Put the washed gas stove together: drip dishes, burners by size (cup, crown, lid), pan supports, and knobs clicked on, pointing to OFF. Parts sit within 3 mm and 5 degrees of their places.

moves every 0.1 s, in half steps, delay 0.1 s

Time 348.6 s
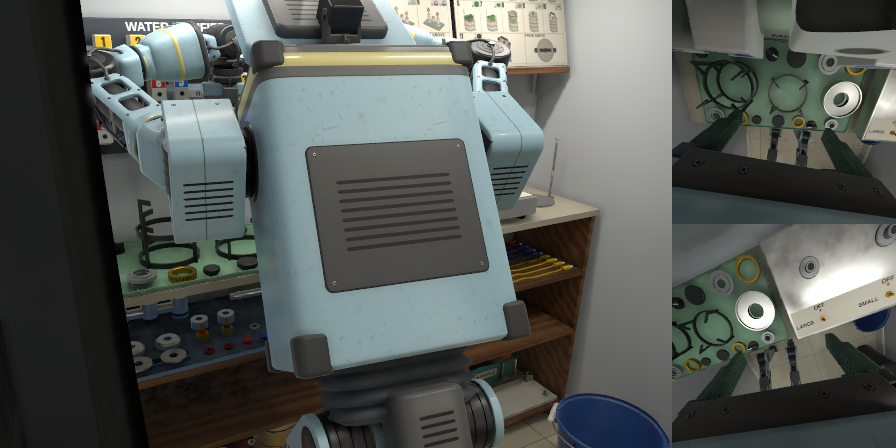C519 R506557585500600500595500532110e582514574 L437556567500600500595500532110e386519513

hold
B500499500
B500496498
B500493496
B500489495
B500485493
B500481491
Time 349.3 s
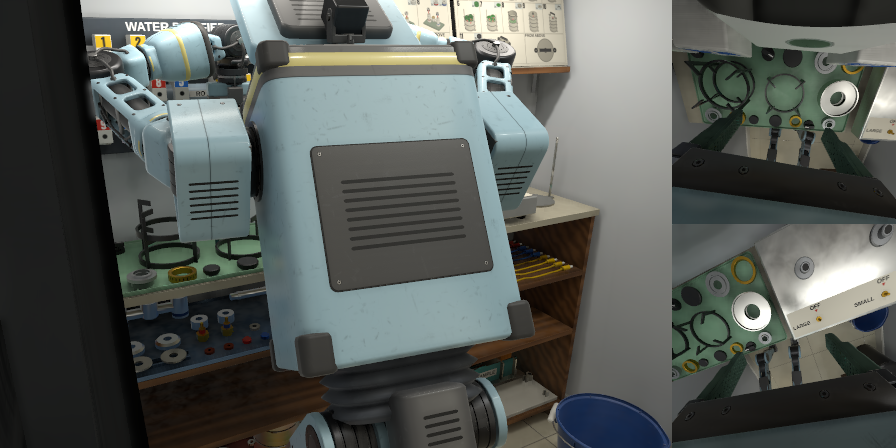C519 R510557586500600500595500531110e585513574 L441556568500600500595500531110e389519515

B500478490
B500475489
B499472488
B499470486
B499468485
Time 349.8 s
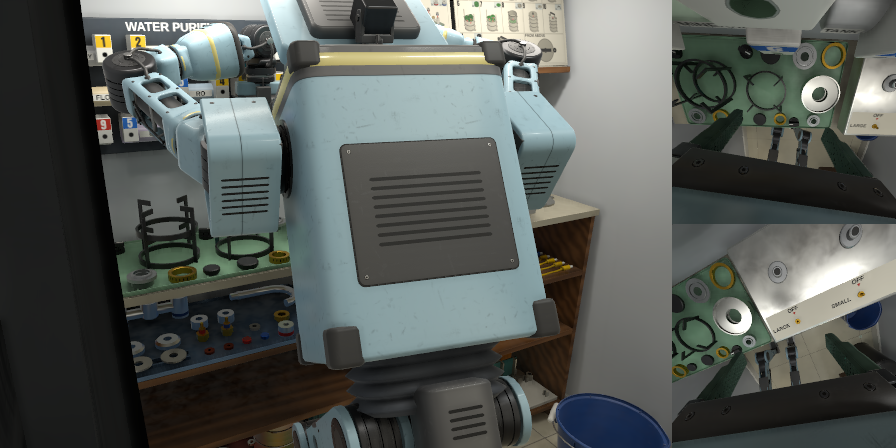C519 R529557590500600500596500527110e606514575 L459556575500600500596500527110e407519525

B500466484
B500464484
B499462483
B499462482
B499461482
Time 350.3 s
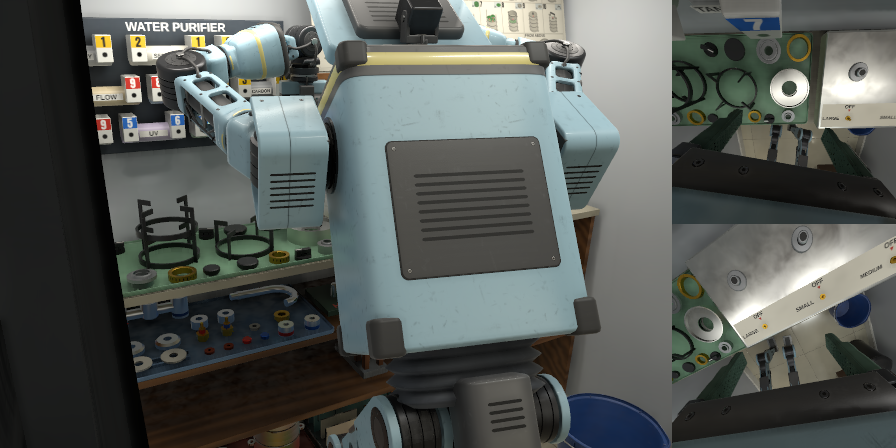C519 R552557594500600500598500521110e626514575 L482556583500600500598500522110e425519535

B499461482
B499462482
B500462482
B500463483
B499465484
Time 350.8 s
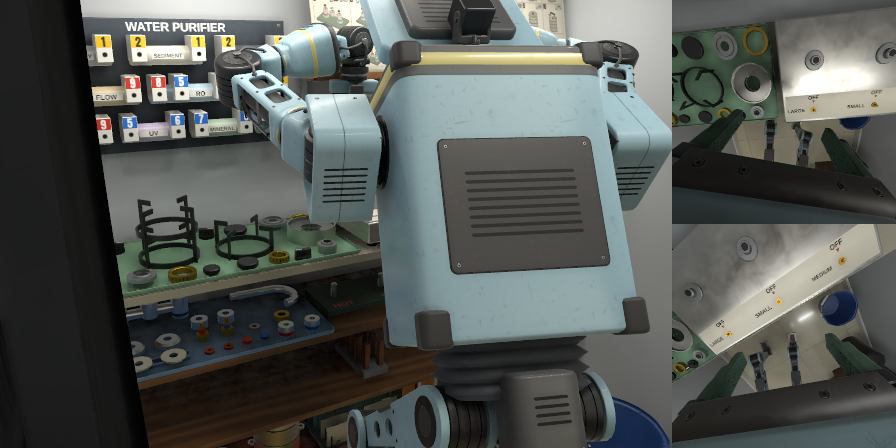C519 R582557597500600500599500514110e654514572 L511556591500600500599500515110e451519546

B499467485
B499468485
B500470486
B500473487
B500476489
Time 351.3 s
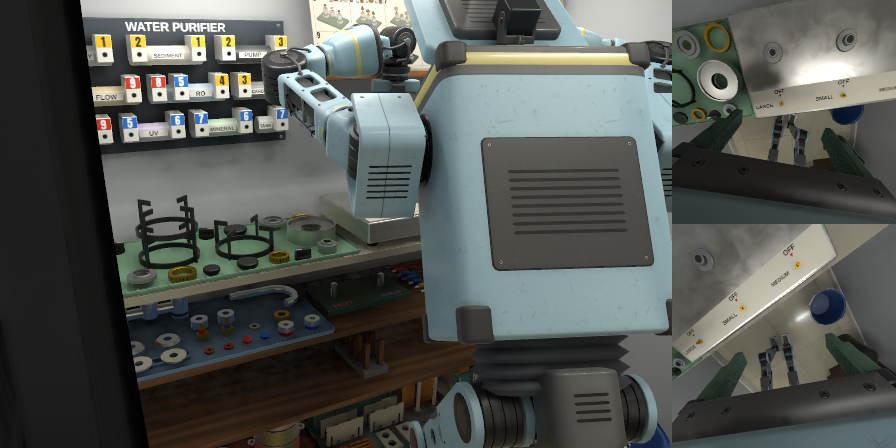C519 R607557597500600500600500509110e677514569 L535556596500600500600500509110e473519555

B500479491
B500482492
B500486493
B500490495
B500493497
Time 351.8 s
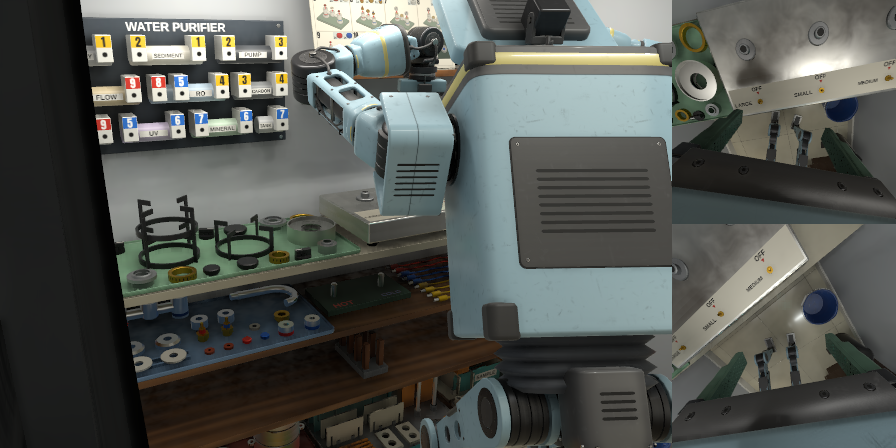C519 R622557597500600500600501505110e691514566 L551556598500600500600500506110e487519559

hold
hold
hold
hold
hold
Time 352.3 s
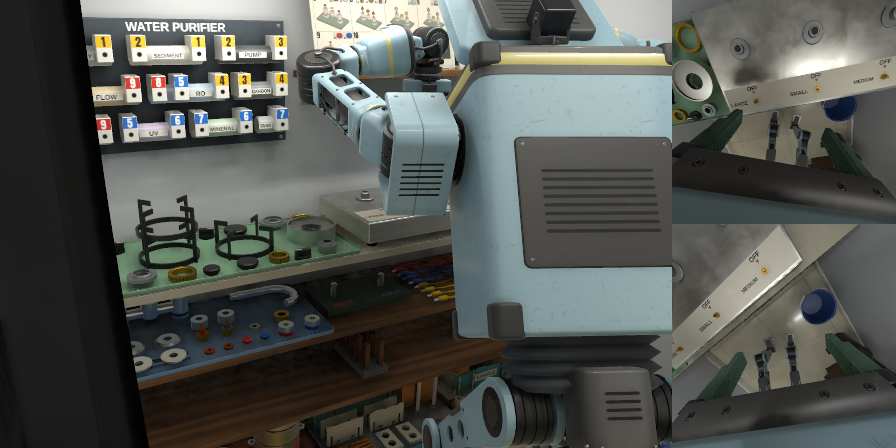C519 R624557597500600500600500505110e694514566 L553556598500600500600500505110e489519560

hold
hold
Re500478489
Re496458480
Re493452477
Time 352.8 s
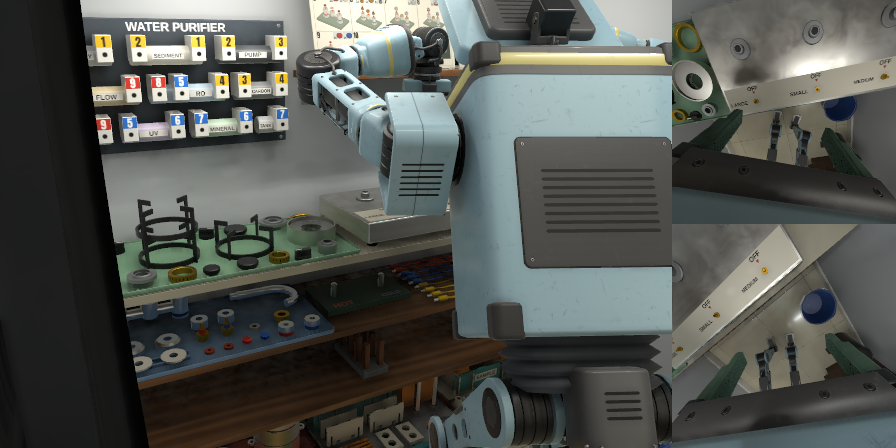C519 R624557597500600500600500505110e693509564 L553556598500600500600500505110e489519560

Re489454478
Re491456478
Re489460478
Re492472484
hold
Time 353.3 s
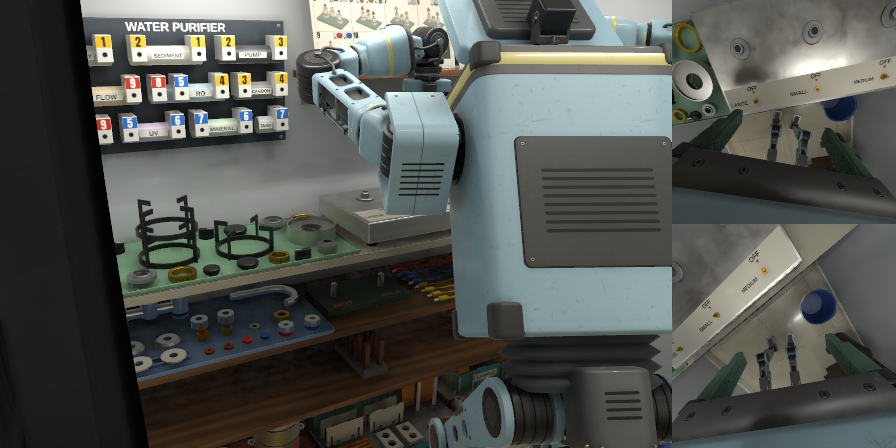C519 R624557597500600500600500505110e691500559 L553556598500600500600500505110e489519560

hold
hold
R496512478e510514505 L477506485500496500500
R489526451e520532512 L453514467500492500500
R483540429e522544517 L431520450500490500500
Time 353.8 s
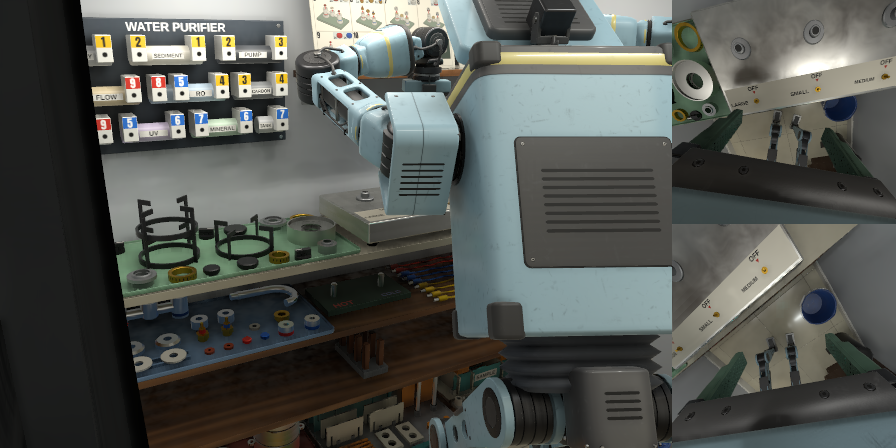C519 R624559594500600500600500505110e693501559 L550557596500600500600500507110e484521557

R481546417e520554522 L419524441500488500500
R480550411e511546522 L414524439498488501500
R480550411 L414524439498488501500
R480548411500500500500 L414524439498488501500
R481548413 L413526437498486501500
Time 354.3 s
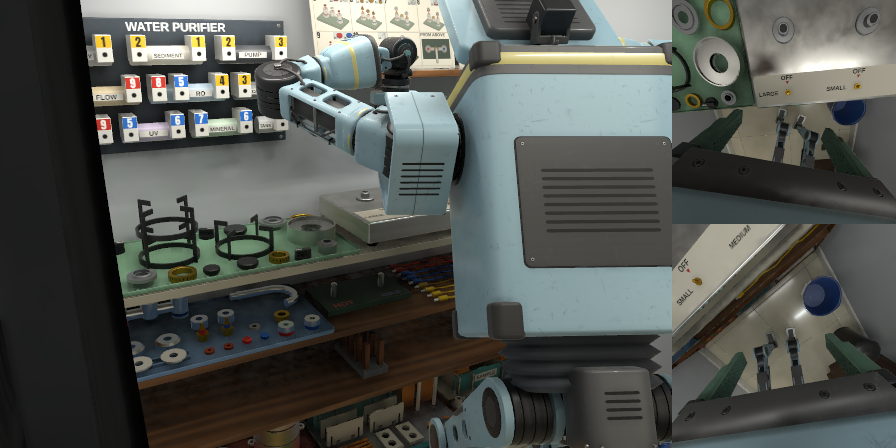C519 R618571571500600500600500505110e694510564 L528564580500600500598500518110e463527538

R484540427 L413526437498486501500
R487530445e478494509 L414526439498488501500
R491518467 L414524439500488500500
R495510483 L414524439500486500500
R500504494 L414524439498486501500
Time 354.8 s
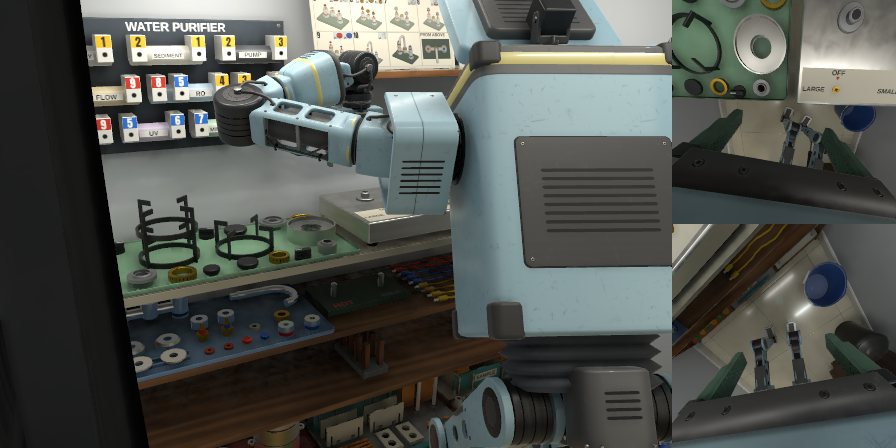C519 R615579556500600500600500505110e690509566 L507570565500600500596500529110e451535517

L414526439498488501500
L416524438498488501500
L416524438498488501500e500536390
Re500502500 L414524439498486501500e510540393
R500500500 L414526439500486500500e518532397
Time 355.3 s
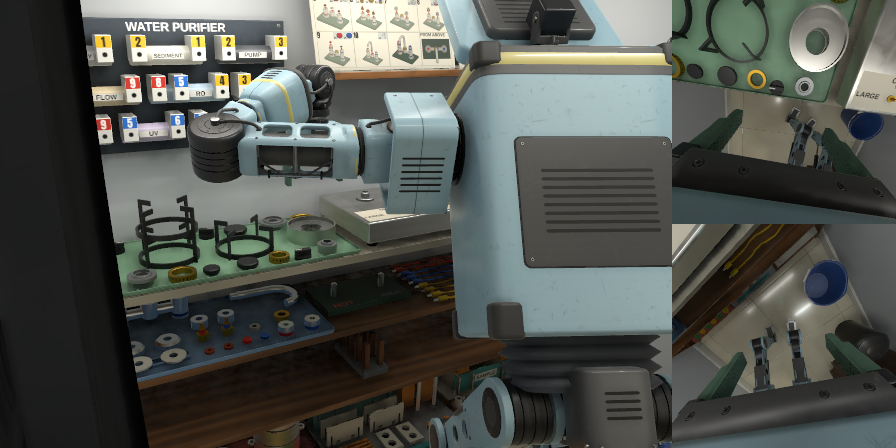C519 R615580555500600500600500505110e690510566 L484577548500600499592500540110e447545486

L417526440500488500500e524510396
Re500498500 L419526441498488501500e529488403
L432520452499490503500e528472423
L449514464499492503500e522470446
L468508478e515478466
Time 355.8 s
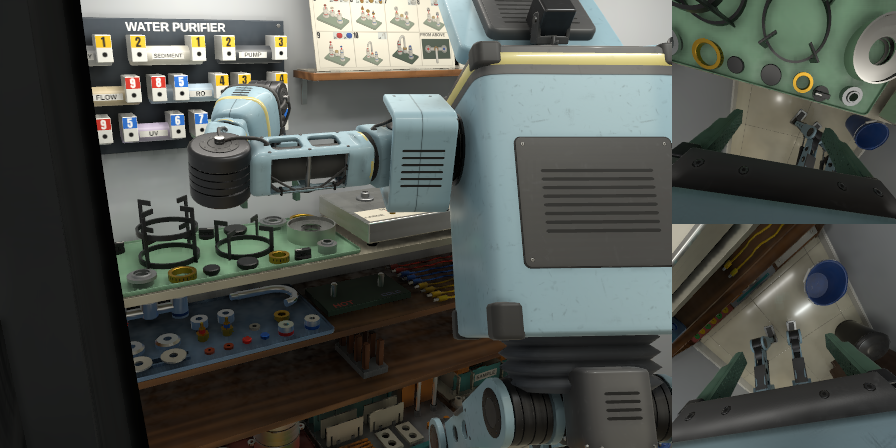C519 R615580555500600500600500505110e690509566 L461584531500600498586501551110e455545457

L483504489500498500500
L494502496
hold
hold
L500500500e501492497
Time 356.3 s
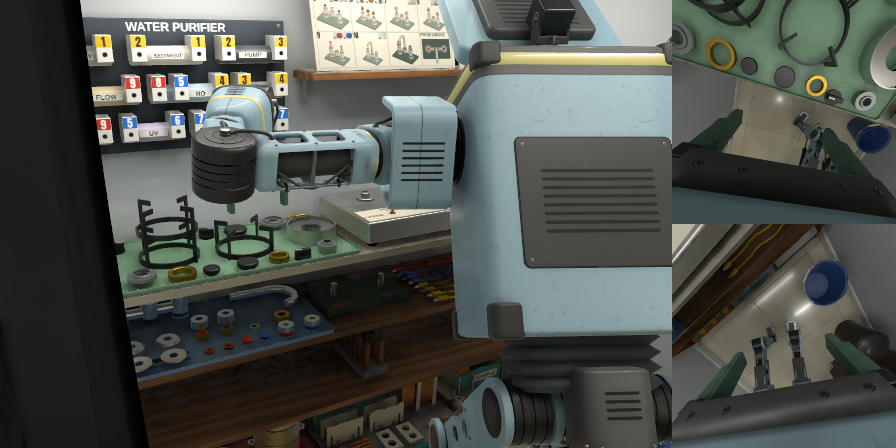C519 R615580555500600500600500505110e690509566 L458585529500600498585501552110e456544455

Le503474497
Le505462491
Le506460493
L502502499e507458497
Le508456499
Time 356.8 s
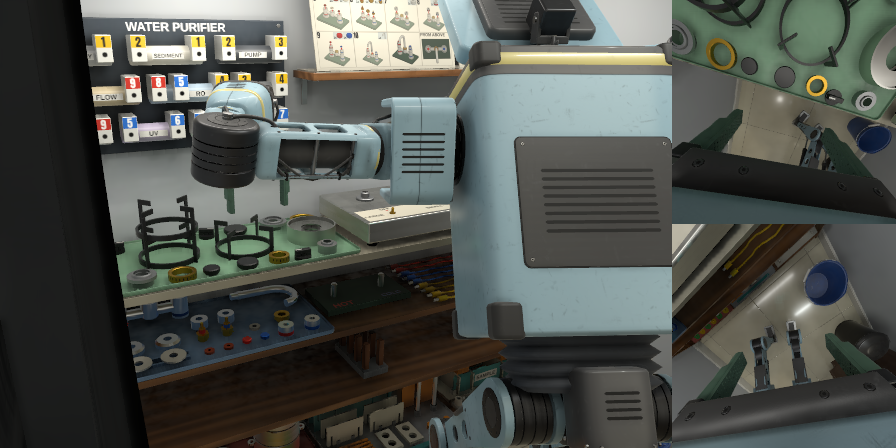C519 R615580555500600500600500505110e690509566 L458584529500600498585501552110e457534453

Le509456496
Le510458498
Le511458500
Le511456502
Le510462503
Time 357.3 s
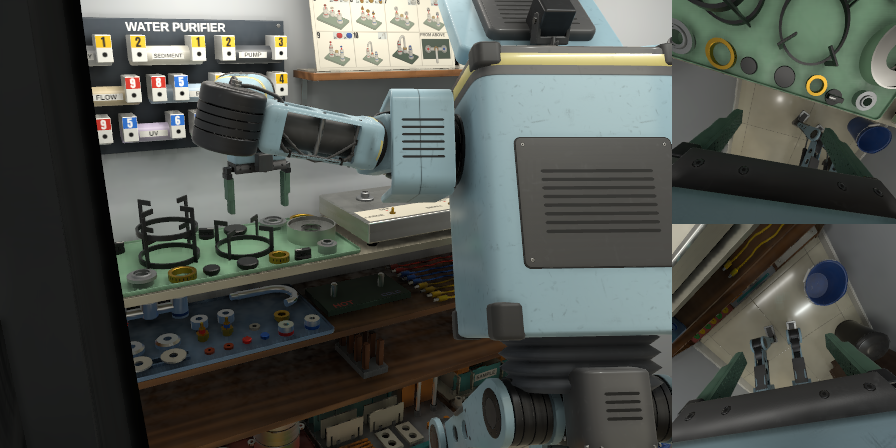C519 R615580555500600500600500505110e690509566 L458585529500600498585501552110e459525453

hold
hold
hold
B504498498
B513491493
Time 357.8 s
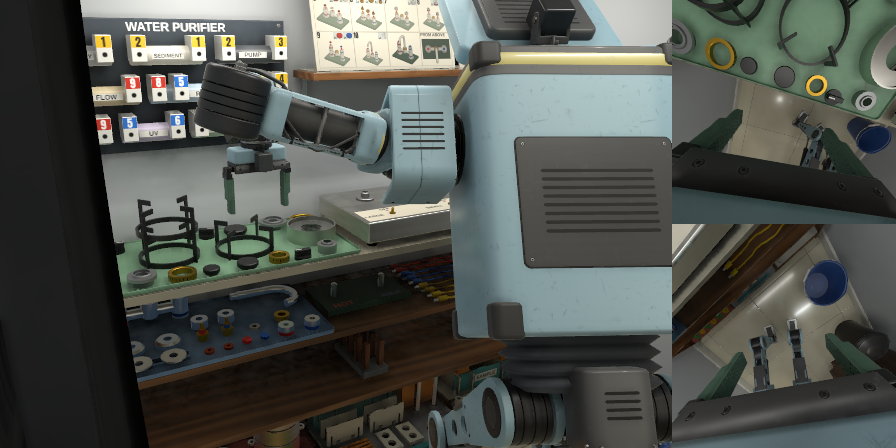C519 R615580555500600500600500505110e690509566 L458585529500600498585501552110e460520454

B524481487
B533474482
B536472480
L501500502500498500500 B533475482
B525481487
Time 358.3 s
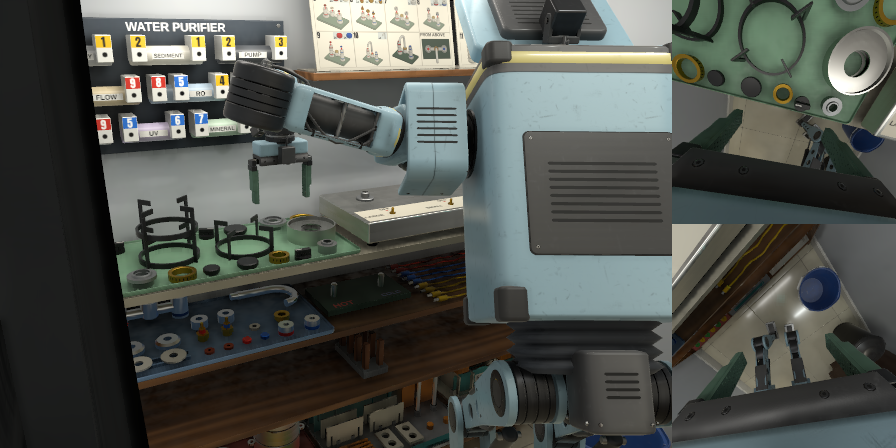C519 R629580568500600500600500500110e703509574 L470584549500600498588501548110e469520474

B512491494
hold
hold
hold
hold
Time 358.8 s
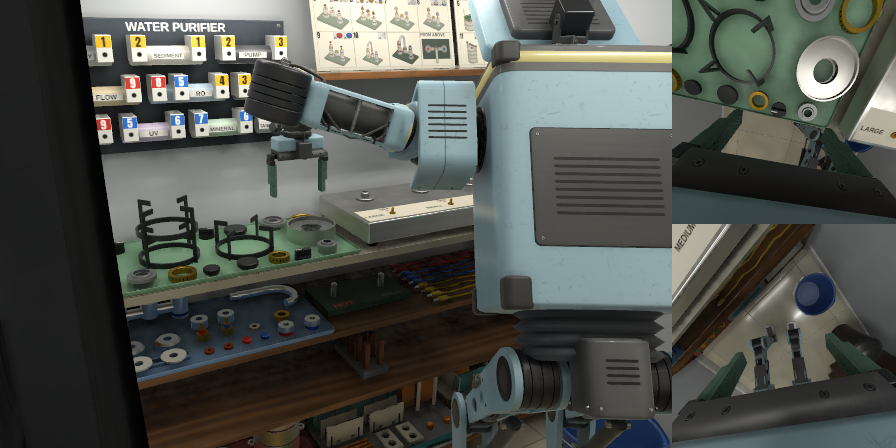C519 R635580573500600500600500497110e710509579 L476585558500600498589501547110e474520484

hold
hold
hold
hold
R500494500e504522511 L500502500
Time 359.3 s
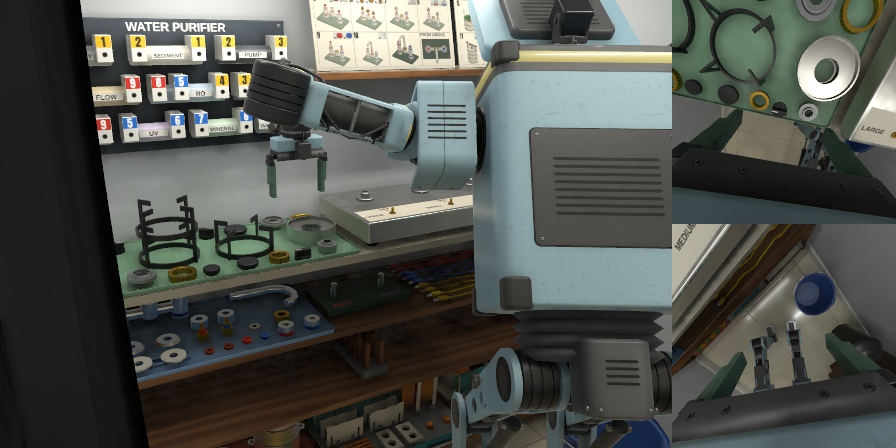C519 R635580574500600500600500497110e710509579 L476585559500600498589501547110e474520484

R500486500e505538519 Le496492501
R500480500e505536519 Le495486504
R501474502e503526514 Le493480505
R500468500e500518511 L500502500e491478506
R500464500502500499500e498510507 Le490476508
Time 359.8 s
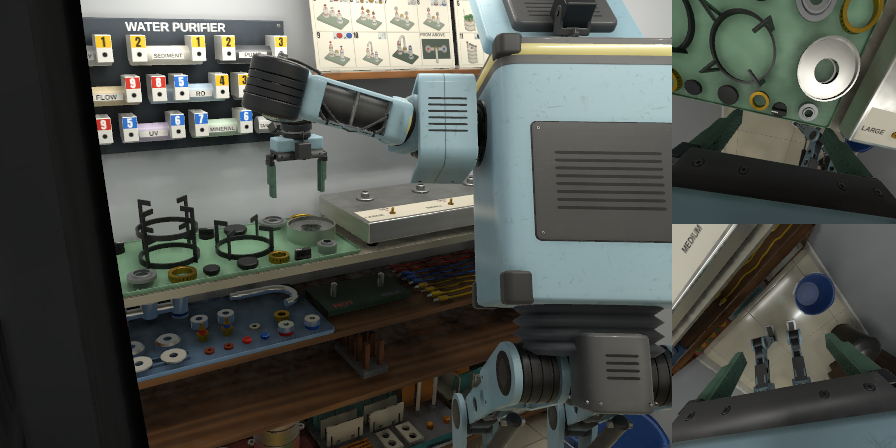C519 R635574574500600500600500497110e712517583 L476585559500600498589501546110e472516484

R500462500e498504505 Le490472508
R498460501e496500501 L500502500e490472508
R500462500e497496499 Le488474509
R500464500e499496496 Le488474509
R500466500e497498497 Le490476508
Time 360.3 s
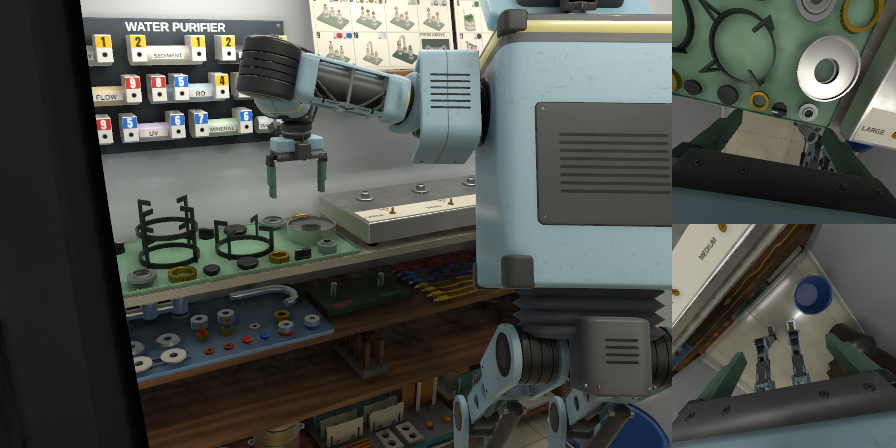C519 R635565574500600501600500497110e711517583 L476585559500600498589501546110e470510486

R499472498e497502497 L502500499e492480507
R500478500e497506497 L500498500e493486505
R500486500e497512497 L500496500e494490502
R500496500498500501500e496522500 Le496494501
Re496520501
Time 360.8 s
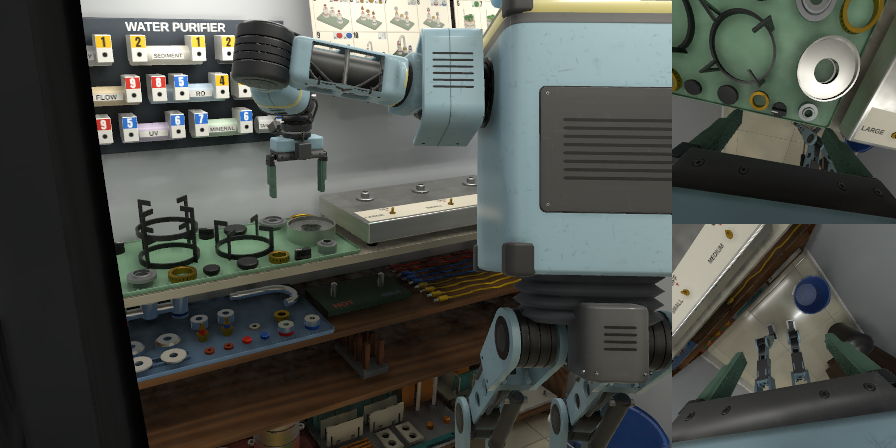C519 R635558574500600500600500497110e710518582 L476585559500600498589501547110e468505488

hold
hold
hold
hold
L500496504503490501480
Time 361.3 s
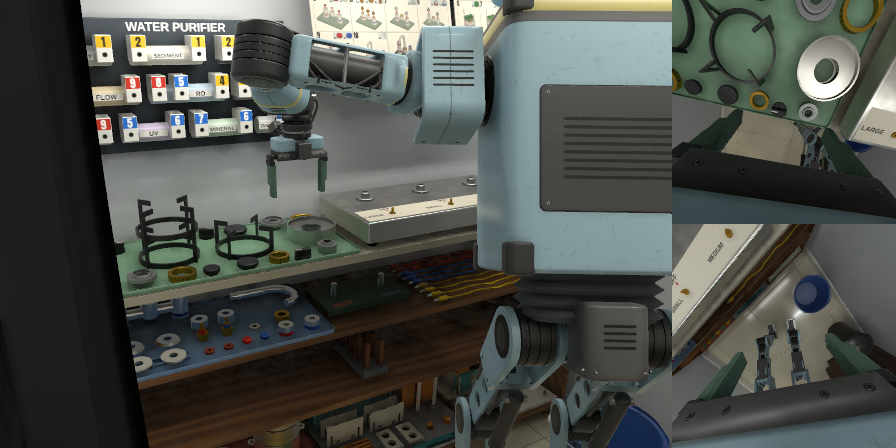C519 R635558574500600500600500497110e710520583 L476585559500600498589501546110e468505488

L501498513508478503460
L502526523511466506460
L500558534512458508460
L497572546513456510460
L493570552511456513460
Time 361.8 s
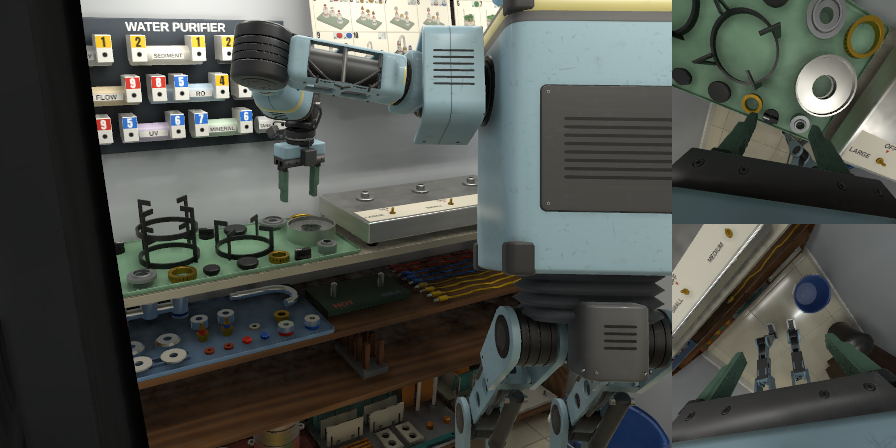C519 R635558574500600500600500497110e710520583 L476592565494600506572500569057e465508495

L494558539508466510468
L494546524507478506500
L497530510504488505500
L499516503501494504500
hold
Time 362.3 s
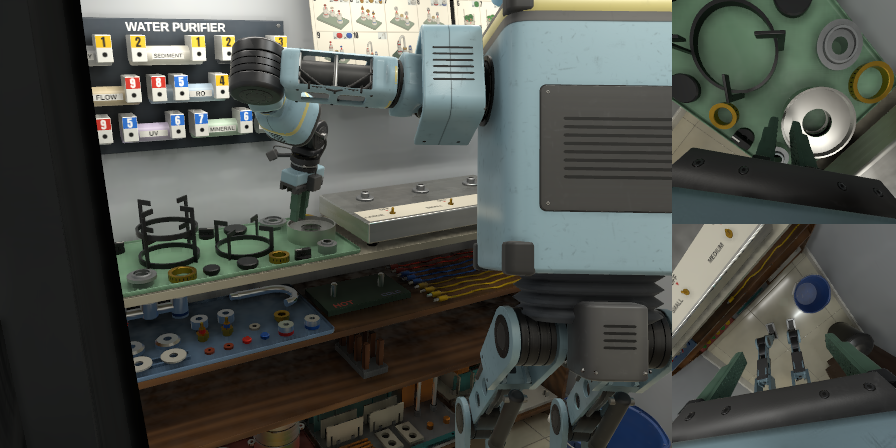C519 R635558574500600500600500497110e710520583 L475605572485599509555500584018e463514504

hold
hold
hold
hold
L498516501501500497500
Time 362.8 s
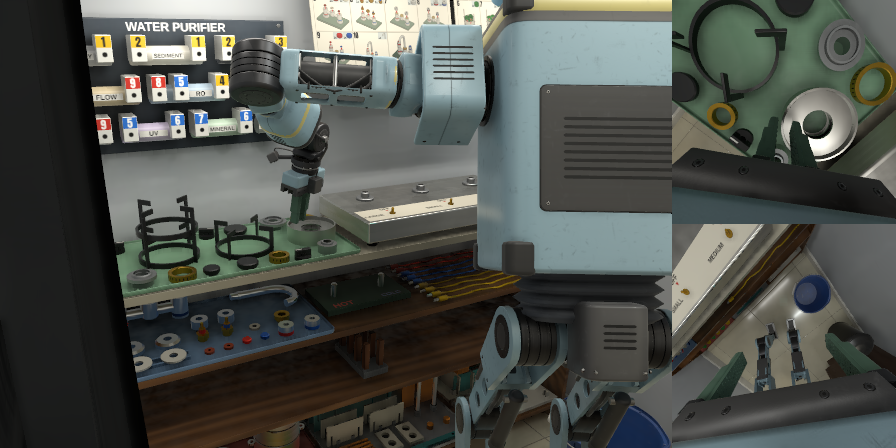C519 R635558574500600500600500497110e710520583 L475606572485598509554501584018e463514504

L498532501
L497534499
L499526498
L500516500
L500510500
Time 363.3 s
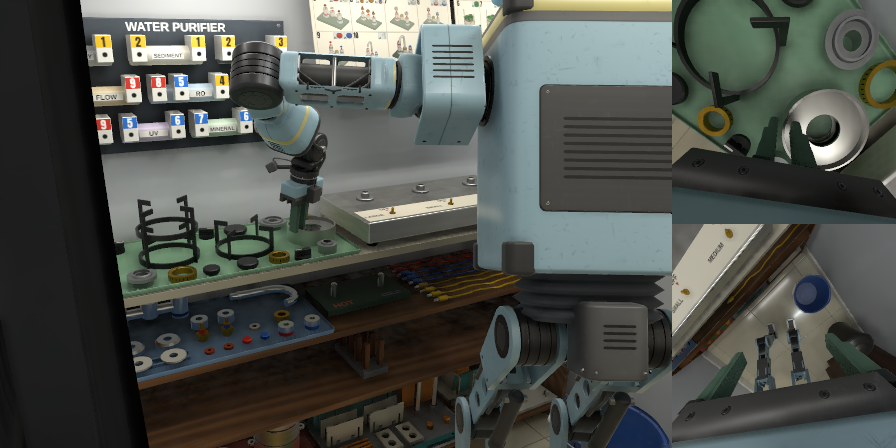C519 R635558574500600500600500497110e710520583 L474612572486599509554500584018e463515506

hold
L500502500
L500500500500500500482
hold
hold
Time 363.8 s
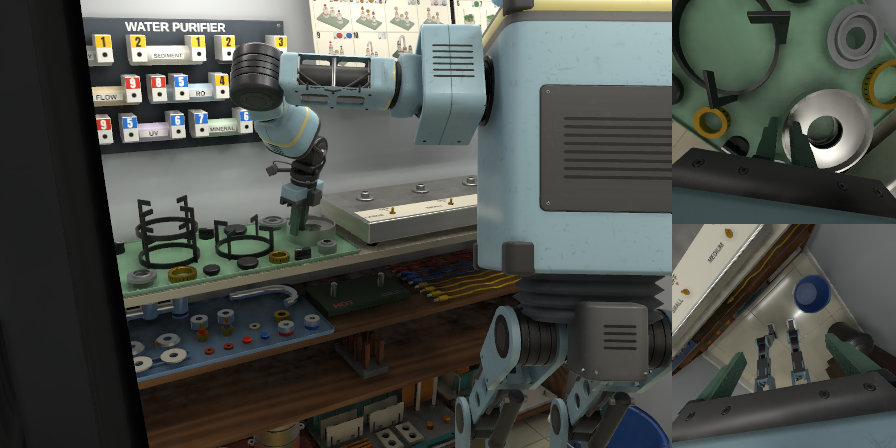C519 R635558574500600500600500497110e710520583 L474613572486599510554499584008e463516507

hold
hold
hold
L501474502500498500500
L503448503e502492473
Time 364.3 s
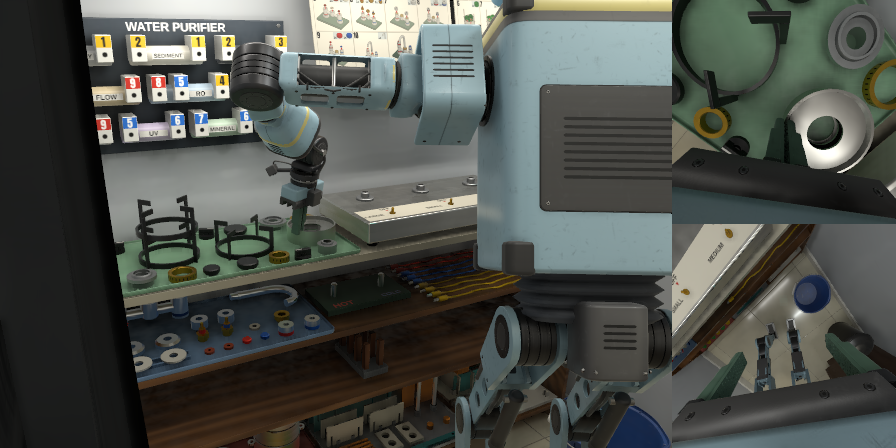C519 R635558574500600500600500497110e710520583 L474613572486599509554500584003e463516507

L513426510500494500500
L526418518500492500500
L548434535500488500500
L567462551500486500500
L577482560500484500500
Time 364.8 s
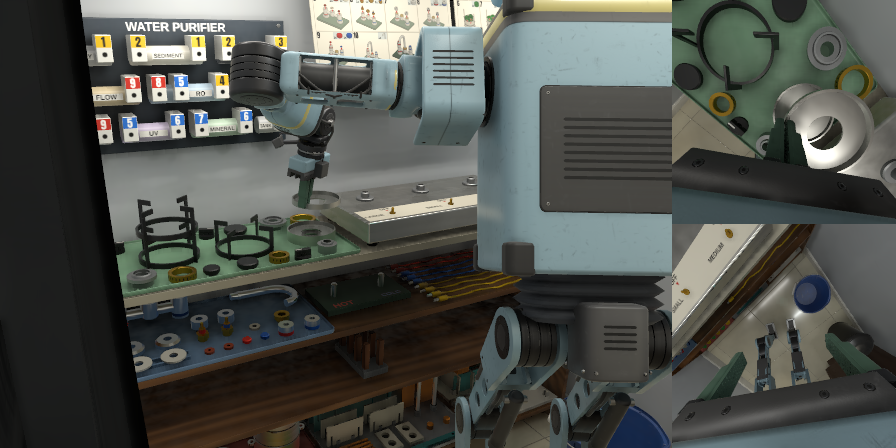C519 R635558574500600500600500497110e709520583 L480596576485599508549500587003e463515505

L580488561502482499500
L580488561502482499500
L579488559500482500500
L582490560500482500500
L576494556501484502500e529532592
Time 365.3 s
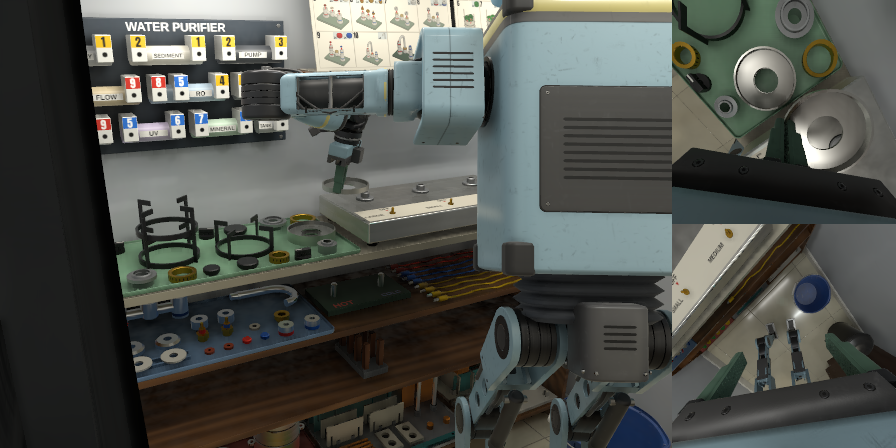C519 R635558574500600500600500497110e709521583 L501592593484599506533500594003e465527529

L558508544503486501500
L537518529502490499500
L518520512
L504512505502498499500
L500506500
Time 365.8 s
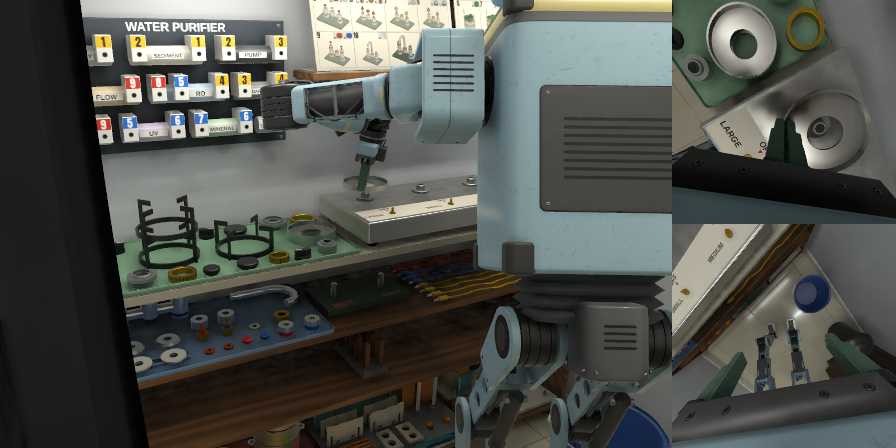C519 R635558574500600500600500497110e710520583 L515594603483598504523500597003e471534546

hold
hold
hold
hold
L501514497
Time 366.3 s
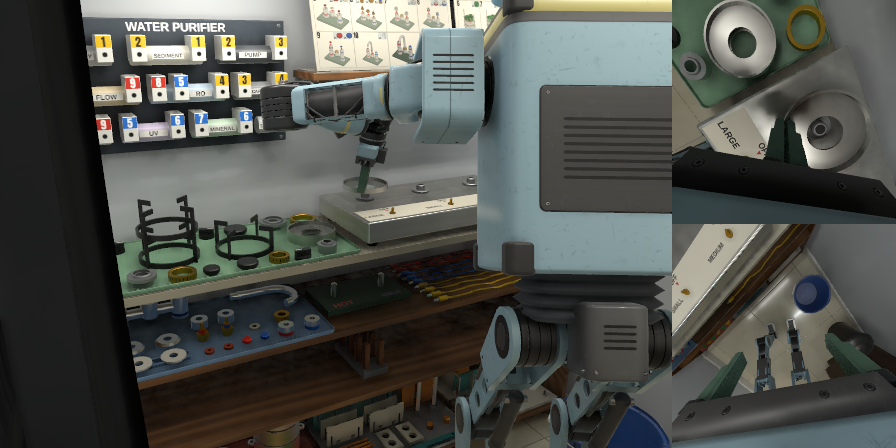C519 R635558574500600500600500497110e710520583 L515595603483598505522499597003e471534546

L501528497
L501530497
L500526500
L500520500
L500514500
